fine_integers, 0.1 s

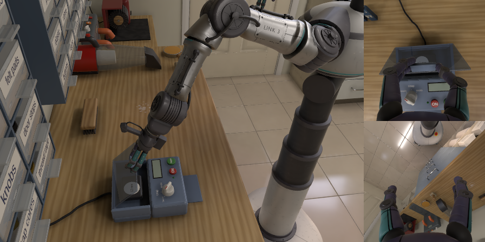R 254 -64 324, 0 0 -100, 0 100 0, 83, tips 0 -50 96, 8 49 97, -8 49 97. L 260 568 126, 37 37 -85, 60 -79 -8, 33, tips 0 23 96, 8 -18 97, -8 -25 97. Camera -146 927 697, 45 -62 -64, -80 -60 2
25390,-6381,32358,-5,31392,-1,8320,0,-4985,9609,760,4902,9686,-760,4902,9686,25957,56751,12647,-26709,-8673,-6996,3286,0,2260,9628,760,-1821,9655,-760,-2492,9700

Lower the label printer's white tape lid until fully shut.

25401,-6395,32370,-2,31391,3,8320,0,-4982,9610,760,4898,9687,-760,4898,9687,24865,55677,11011,-26728,-8669,-6972,1858,0,2160,9628,760,-1971,9687,-760,-2003,9603
